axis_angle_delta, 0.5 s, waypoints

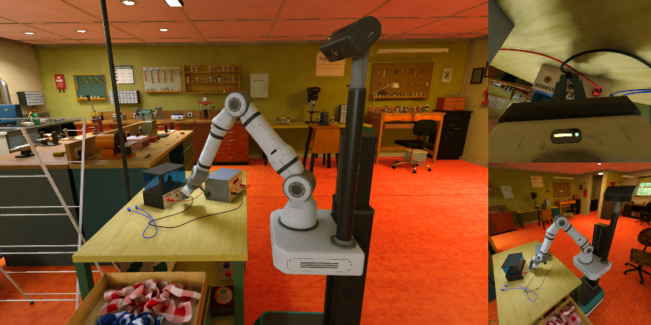R 603 -262 51, 50 -50 -70, 38 86 -34, 13. Base. Camera 224 998 569, 5 -96 -26, -100 -5 -1

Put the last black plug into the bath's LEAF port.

position: 1.0 -0.4 0.3; rotation: -0.14 -0.68 -0.72 0.7; gripper: 0.0
base: 0.0 0.0 0.0
